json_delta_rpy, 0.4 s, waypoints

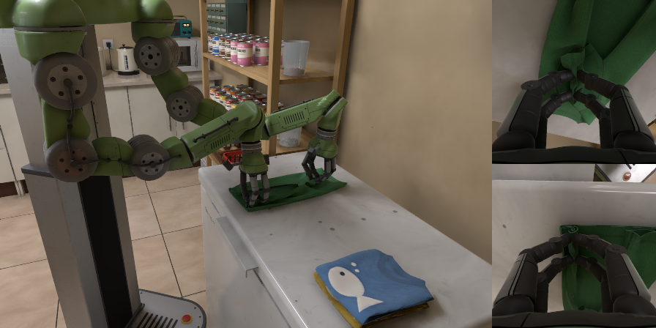R 425 91 25, 13 -15 -98, -65 73 -20, 0, tips 19 -10 144, 18 6 143, -18 8 143, -18 -8 144. L 591 269 38, -9 4 -100, -91 40 10, 0, tips 18 9 144, 18 -7 143, -18 -8 144, -18 7 143. Base. Camera 631 -796 560, -23 88 -42, 96 26 1

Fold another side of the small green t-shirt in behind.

{"right": {"position": {"x": -1.1, "y": 1.6, "z": -1.0}, "rotation": {"roll": -0.2, "pitch": -0.2, "yaw": 0.1}, "thumb": {"thumb_x": 0.0, "thumb_y": 22.0, "thumb_z": -12.0}, "index": {"index_x": 0.0, "index_y": -27.8, "index_z": -17.0}, "middle": {"middle_x": 0.0, "middle_y": -29.8, "middle_z": -17.8}, "ring": {"ring_x": 0.0, "ring_y": 30.0, "ring_z": -18.0}}, "left": {"position": {"x": -2.5, "y": 3.8, "z": -4.6}, "rotation": {"roll": 0.4, "pitch": 0.5, "yaw": 2.5}, "thumb": {"thumb_x": 0.3, "thumb_y": -20.4, "thumb_z": -11.4}, "index": {"index_x": 0.0, "index_y": 27.3, "index_z": -16.5}, "middle": {"middle_x": 0.0, "middle_y": 29.7, "middle_z": -18.2}, "ring": {"ring_x": 0.0, "ring_y": -28.1, "ring_z": -17.5}}}
